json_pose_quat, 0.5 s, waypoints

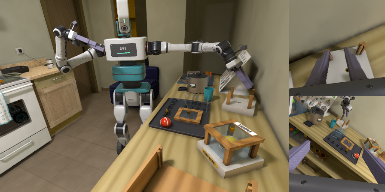R 372 -87 371, 0 92 -39, 94 14 32, 128. L 419 790 136, 33 54 -78, 86 -51 1, 36. Base. Camera 1303 362 446, -90 -17 -39, -16 98 -6
{"right": {"position": [0.372, -0.087, 0.371], "rotation": [0.312, -0.476, -0.686, -0.453], "gripper": 0.128}, "left": {"position": [0.419, 0.790, 0.136], "rotation": [0.163, -0.818, -0.467, -0.292], "gripper": 0.036}, "base": [0.000, 0.000, 0.000]}

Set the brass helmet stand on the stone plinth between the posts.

{"left": {"position": [0.478, 0.601, 0.130], "rotation": [0.103, -0.896, -0.316, -0.295]}}
